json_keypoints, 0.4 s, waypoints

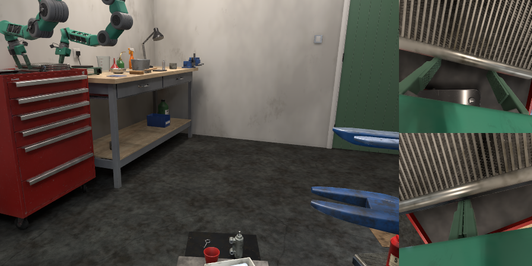R 446 -118 700, 1 32 -95, 100 -1 1, 0. L 444 133 712, 0 -31 -95, -100 0 0, 104. Base. Camera -1598 1272 830, 51 -82 -26, -85 -53 1
{"right": {"points": [444.7, -156.2, 813.7, 435.8, -118.1, 699.8, 455.8, -118.3, 699.9]}, "left": {"points": [444.0, 170.3, 826.5, 382.5, 133.1, 712.2, 506.3, 133.3, 712.6]}, "base": [0.0, 0.0, 0.000]}

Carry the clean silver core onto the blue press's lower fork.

{"right": {"points": [442.9, -146.5, 831.0, 433.1, -105.3, 718.3, 453.1, -105.3, 718.3]}, "left": {"points": [442.8, 162.3, 845.1, 381.1, 121.1, 732.3, 505.1, 121.2, 732.5]}, "base": [0.1, 0.0, 0.000]}
